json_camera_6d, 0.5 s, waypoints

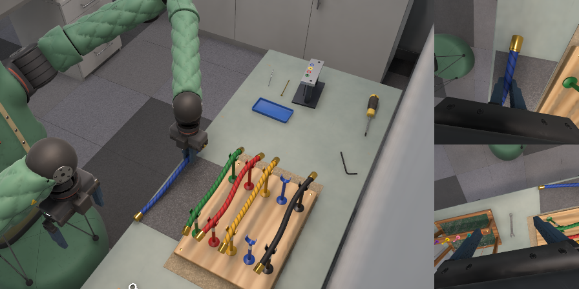R -298 169 938, 1 66 75, 49 -66 57, 110. L -88 41 1363, -2 71 71, 85 39 -36, 14. Camera 1097, -2 -66 -75
{"right": {"position": [-0.298, 0.169, 0.938], "rotation": [-0.872, -0.358, 0.333, 0.489, -0.657, 0.574], "gripper": 0.110}, "left": {"position": [-0.088, 0.041, 1.363], "rotation": [0.532, -0.589, 0.608, 0.846, 0.389, -0.364], "gripper": 0.014}}

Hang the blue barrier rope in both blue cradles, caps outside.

{"right": {"position": [-0.298, 0.168, 0.938], "rotation": [-0.872, -0.357, 0.334, 0.489, -0.658, 0.573], "gripper": 0.110}, "left": {"position": [-0.123, 0.004, 1.245], "rotation": [0.528, -0.352, 0.773, 0.828, 0.415, -0.376], "gripper": 0.000}}
